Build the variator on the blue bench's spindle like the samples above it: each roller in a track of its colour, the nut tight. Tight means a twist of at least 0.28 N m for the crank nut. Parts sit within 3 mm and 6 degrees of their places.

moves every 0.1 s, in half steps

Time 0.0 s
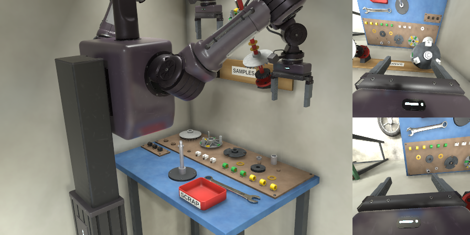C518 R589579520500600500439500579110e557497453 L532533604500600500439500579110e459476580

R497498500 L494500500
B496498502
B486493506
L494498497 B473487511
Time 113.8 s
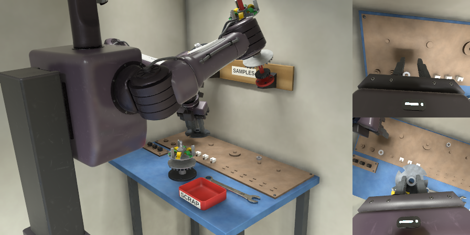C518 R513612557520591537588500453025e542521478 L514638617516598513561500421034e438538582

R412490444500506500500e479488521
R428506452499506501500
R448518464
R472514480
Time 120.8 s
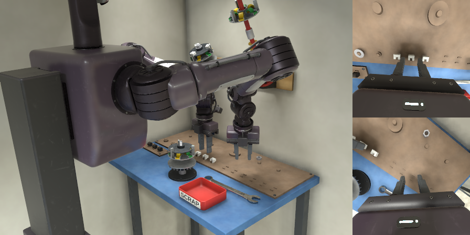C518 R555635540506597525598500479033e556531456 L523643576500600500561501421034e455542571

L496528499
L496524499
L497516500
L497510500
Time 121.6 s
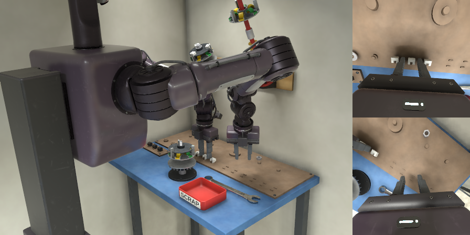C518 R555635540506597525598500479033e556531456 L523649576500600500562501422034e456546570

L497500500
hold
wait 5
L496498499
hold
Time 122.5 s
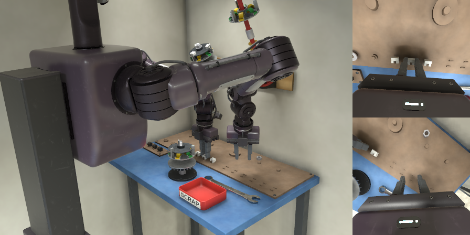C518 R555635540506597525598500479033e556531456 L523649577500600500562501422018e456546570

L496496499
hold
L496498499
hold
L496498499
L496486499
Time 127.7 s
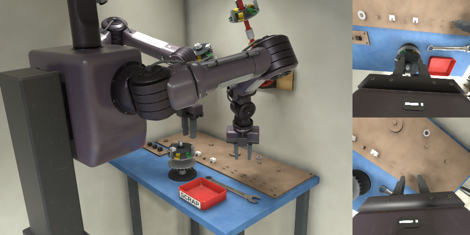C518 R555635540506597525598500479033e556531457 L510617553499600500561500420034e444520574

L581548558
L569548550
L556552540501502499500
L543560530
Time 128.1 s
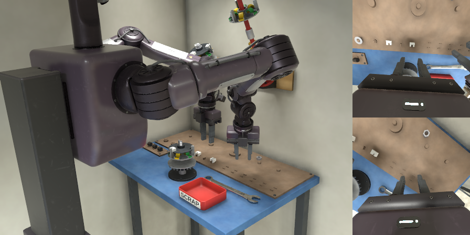C518 R555635540506597525598500479033e556531457 L526628565499600500560500420034e457529567

L527570519
L511568509
L500544503
hold
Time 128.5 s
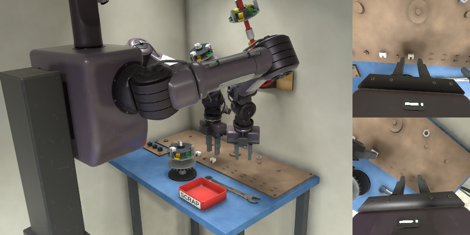C518 R555635540506597525598500479033e556531457 L530641567499600500560501420034e463538563

hold
hold
L496512499500498500500
L496526499500496500500
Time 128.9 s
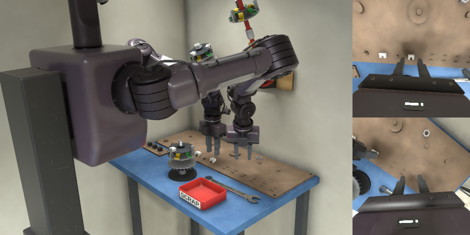C518 R555635539506597526598500479033e556531457 L530642567499600500560501420034e463539563

L496530499
L496524501
L494516500
L497508500
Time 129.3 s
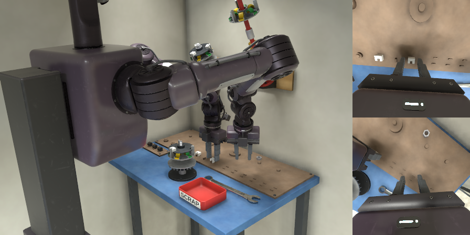C518 R555635540506597525598500479033e556531457 L530648567499600500561501421034e463543563

L497504500
hold
hold
L496498499499500499466
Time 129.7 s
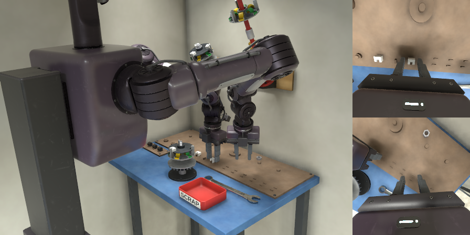C518 R555635540506597525598500479033e556531457 L530649568499600500561501421034e464543562

hold
L496500499
hold
hold
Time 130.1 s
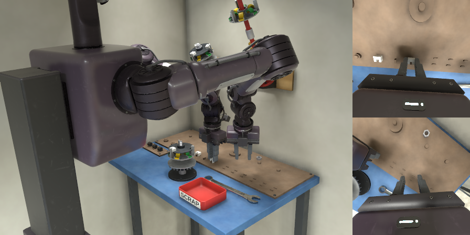C518 R555635540506597525598500479033e556531457 L530649567500600500561500421018e463543563

hold
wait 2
L497486500
L494470500500504500500
L482440496501532499500
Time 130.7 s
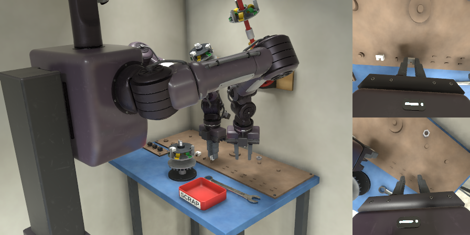C518 R555635540506597525598500479033e556531457 L530645567500600500557500418018e463541564

L468418490500562500500
L456420487500584500500e472414511
L451436484500596500500e467432512
L451446484500600500500e463446514
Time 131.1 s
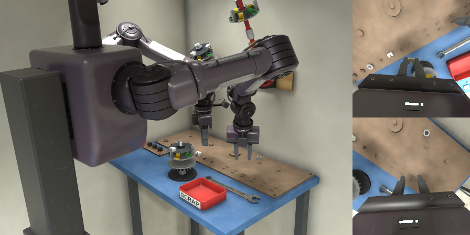C518 R555635539506597525598500479033e556531457 L521629564501600500496501400018e454524568

L451450484499602501500e465450509
L449452485500602503500e463458511
L446454482501602501500
L442458481500602500500e457460508
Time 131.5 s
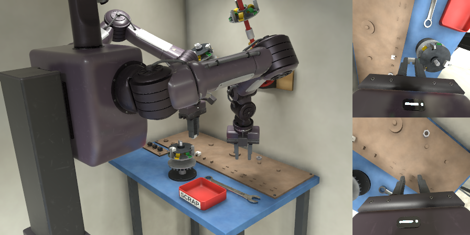C518 R555635540506597525598500479033e556531457 L510618561501600501427501432018e445513571

L437466481499600501500e453470512
L437490481499588501500e462484512
L442512481500568500500e470506518
L465514487500538500500e483516517
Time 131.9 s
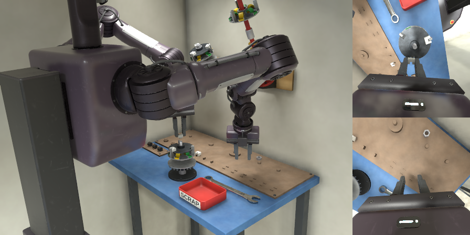C518 R555635540506597525598500479033e556531457 L497617557501600500401501484018e435509574

L487506496
hold
L499498499500500500500
L499498499
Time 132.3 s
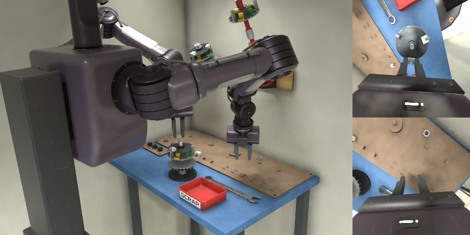C518 R555635540506597525598500479033e556531457 L497618557500600500401500486018e434510575

hold
hold
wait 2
L500500497
hold
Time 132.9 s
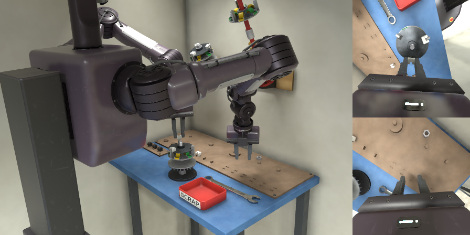C518 R555635540506597525598500479033e556531457 L497618557500600500401500486018e434510575

hold
L497498500
hold
L497500500
L499504501
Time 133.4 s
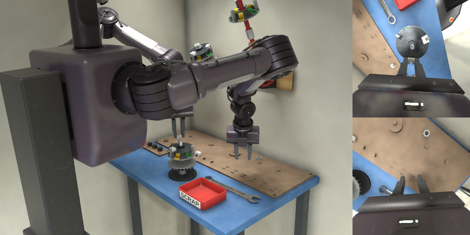C518 R555635540506597525598500479033e556531457 L497618557500600500401500486018e434510575

L499508501
L497510500
L497512500500498500500
L496512501500496500500
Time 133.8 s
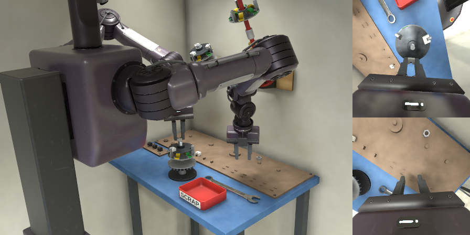C518 R555635540506597525598500479033e556531457 L497621557500600500401500485018e435511575

L496512501
L497510500
L497510500
L497508500
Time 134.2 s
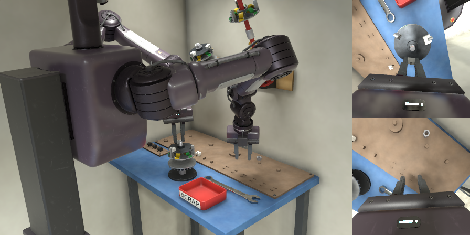C518 R555635540506597525598500479033e556531457 L497623558500600500401500485018e436513576

L497506500
hold
hold
L499500499
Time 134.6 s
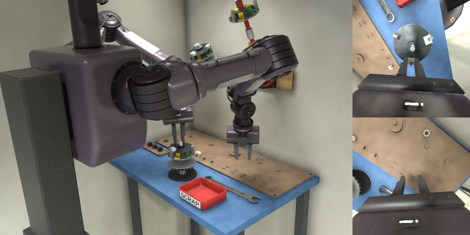C518 R555635540506597525598500479033e556531457 L497624558500600500401500485018e436513576

hold
L499500499500500500510
hold
hold
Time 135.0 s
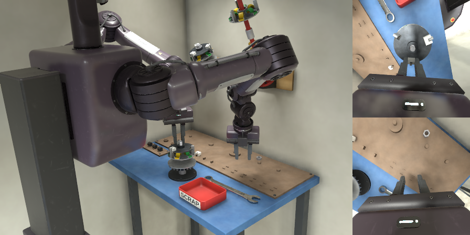C518 R555635540506597525598500479033e556531457 L497624558500600500401500485018e436513576

hold
hold
hold
R507502513501496496500 L497492500
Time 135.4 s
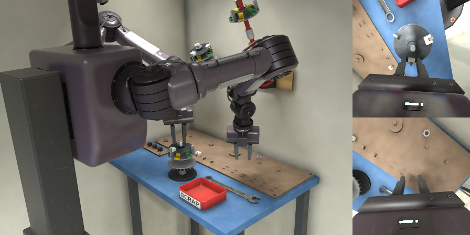C518 R555635540506596526598500479033e556531457 L497624558500600500401500485028e436513576

R521510536504492487500 L497482500
R537514561507496482500 L504468507500490500500
R554514584512506480500e481542558 L515456524500474500500
R564508591517526486500e478550558 L528470543500452500506
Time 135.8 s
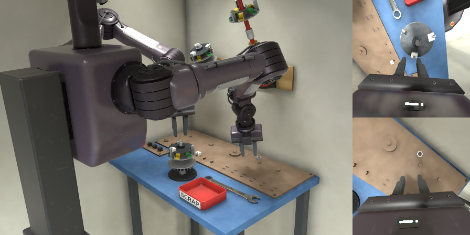C518 R565639555518593532597489477033e553536466 L499617561500600500404500471028e434511576

R565500581520548497500e477552551 L539508557500430500500
R559502569523558506500e474548551 L542534560500416500500
R546518553521554507500e471550545 L538538553501412501500
R529520533516538504500 L531534543503410500500
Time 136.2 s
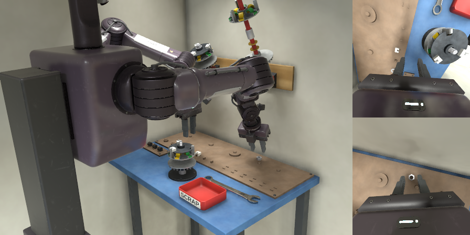C518 R577641569528589536581498441033e548546476 L508623574499600500440499420034e440519577

R511510511508518503500 L525530534501412499500
L519528529501412499500
L517526526501410499500
L515528524501410499500
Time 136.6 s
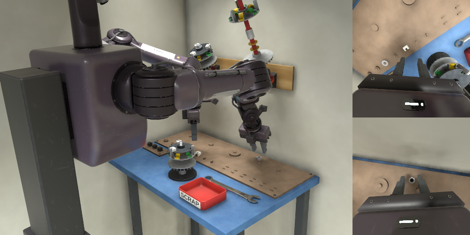C518 R578642570529588537578500438033e547548477 L513630581500600500504500400034e444529577

L515532524500412500500
L514540520500420500500
L511552514500432500500
L506544509501452499500
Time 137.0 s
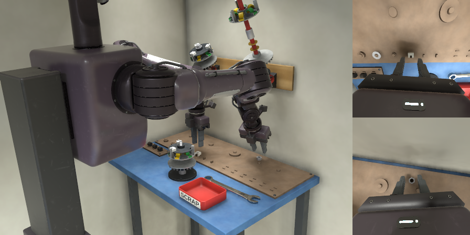C518 R578642570529588536578500438033e547548477 L516640585499600500557500418034e448540576

L500520503501478499500
hold
hold
L499498499
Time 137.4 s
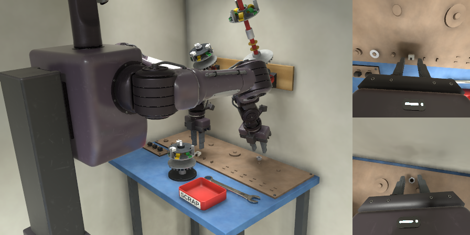C518 R578642570529588537578500438033e547548477 L516641585500600500561500421034e448542576

hold
hold
hold
hold
R497496494 L496496496
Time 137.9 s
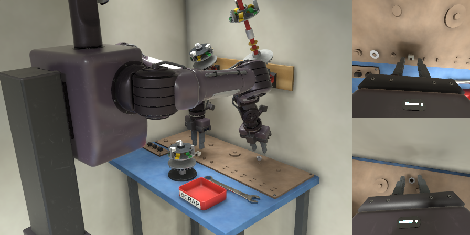C518 R578642570529588536578500438033e547548477 L517642585500600500561500421034e448542576

hold
hold
hold
L499512499
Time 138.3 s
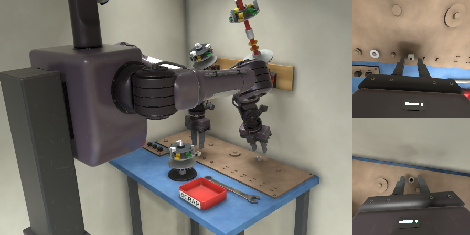C518 R578642570529588537578500438033e548548477 L516641585500600500561500421034e448542576

L497526497
L494530497
L496524499
L499516499
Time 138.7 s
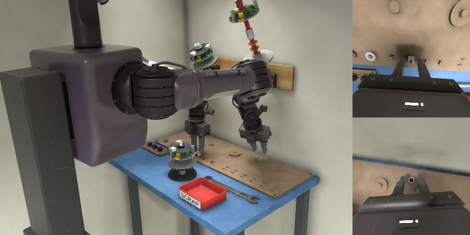C518 R578642570529588536578500438033e548548477 L516647585500600500561500421034e449545576

L499510499
L497504497
hold
hold
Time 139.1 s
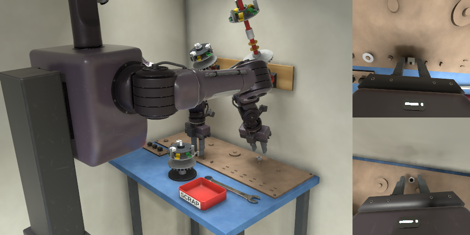C518 R578642570529588536578500438033e548548477 L516649585500600500561500421034e449546575

L497498500500500500466
hold
hold
hold
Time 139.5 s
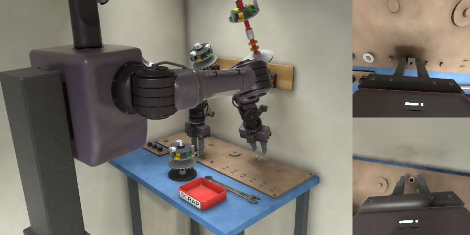C518 R578642570529588536578500438033e548548477 L516649585500600500561500421022e449546575

hold
hold
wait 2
L497486497
L497470494500496500500
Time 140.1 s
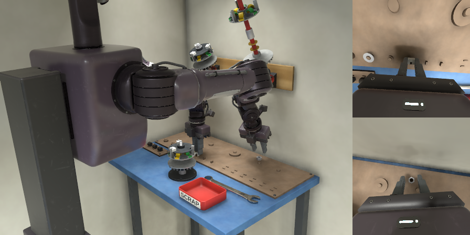C518 R578642570529588536578500438033e548548477 L516648585500600500561500421018e449546576

L495440480500472500500
L488418462500446500500e481462512
L485418445500424500500
L482430433499408501500
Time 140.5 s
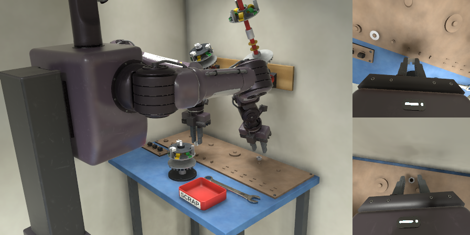C518 R578642570529588537578500438033e547547477 L515633578501600500585500448018e444539579

L482440430499400501500e494472500
L484444432499400501500e504444490
L484450432499402501500e506440486
L484454432500404500500e507448485
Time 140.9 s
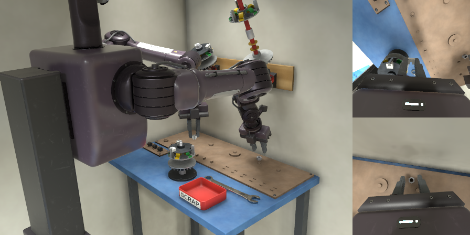C518 R578642570529588536578500438033e548548477 L512620563500600500598500520018e442529578

L482464433499402501500e507466487
L482476433499402501500e510478487
L485496436500406500500e514484486
L487514440500414500500e517494489
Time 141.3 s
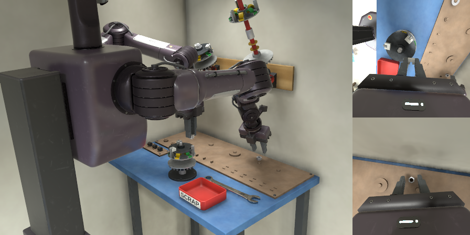C518 R578642570529588536578500438033e548548477 L508616549500600500561500579018e443522576

L489514460500442500500e514500492
L495508483499476499500e507502496
L497500497499494499500e501502499
hold
